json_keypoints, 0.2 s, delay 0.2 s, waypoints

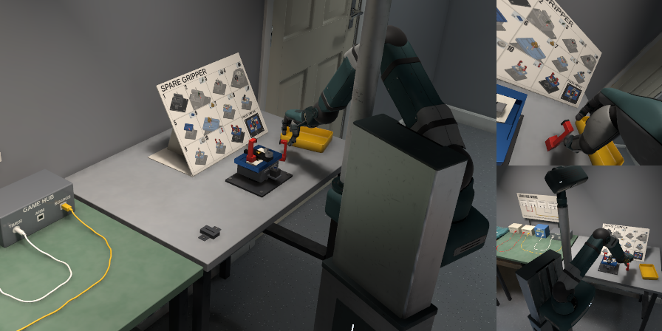R 149 670 89, 0 30 -95, 21 93 29, 21, tips 15 22 125, 15 72 126, 6 43 74. Base. Camera -1063 -760 1017, 52 70 -49, 82 -57 6
{"arm": {"points": [148.6, 634.1, 203.2, 144.8, 651.2, 82.7, 153.2, 689.1, 94.7], "thumb": [15.4, 21.9, 124.6], "index": [15.2, 71.7, 125.9], "middle": [6.3, 43.3, 74.0]}, "base": [0.0, 0.0, 0.000]}

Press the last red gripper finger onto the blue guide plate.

{"arm": {"points": [170.7, 627.3, 199.7, 144.3, 652.6, 83.8, 161.2, 685.9, 93.7], "thumb": [15.4, 22.6, 124.6], "index": [15.2, 69.6, 125.9], "middle": [6.3, 43.5, 74.2]}, "base": [0.8, 0.0, 0.000]}
